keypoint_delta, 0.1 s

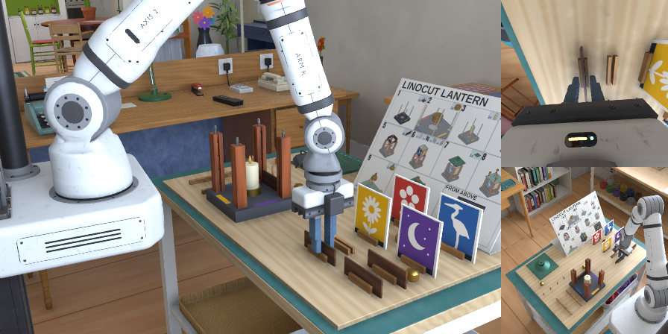R 122 508 994, 0 100 0, 88 0 48, 20. Base. Camera 1368, -1 33 94, 100 3 0

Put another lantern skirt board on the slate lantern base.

R500500500518499510483499490
